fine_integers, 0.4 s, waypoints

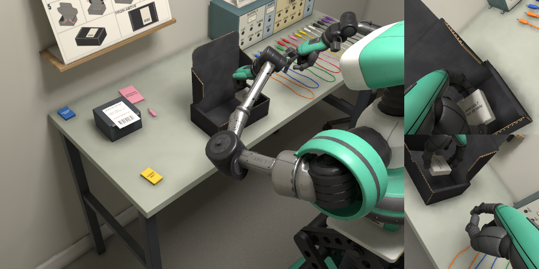R 459 -264 982, 0 -1 -100, 91 42 -1, 0, tips 33 78 94, 29 109 121, 5 40 64, -10 37 59, -22 37 54. L 538 -65 953, 0 0 -100, -100 9 0, 51, tips 16 -13 124, 24 -79 125, 7 -79 125, -10 -43 56, -22 -42 51. Base. Camera -211 848 1862, 53 -50 -68, -69 -73 0
45944,-26352,98207,-16850,-26514,108,0,3268,7783,9440,2894,10947,12136,544,4013,6429,-979,3736,5909,-2214,3732,5449,53794,-6534,95276,-21197,23152,-7,5145,1588,-1257,12424,2399,-7902,12520,677,-7903,12547,-987,-4299,5617,-2194,-4223,5084,0,0,0

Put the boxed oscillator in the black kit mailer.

45960,-26352,98175,-16844,-26507,109,1,3271,7778,9435,2900,10964,12130,533,4080,6416,-986,3741,5895,-2195,3742,5525,56118,-6685,89713,-21176,23166,-66,3650,1675,-2565,12308,2287,-7277,12521,653,-7271,12433,-998,-4321,5613,-2160,-4224,5074,-6,4,1
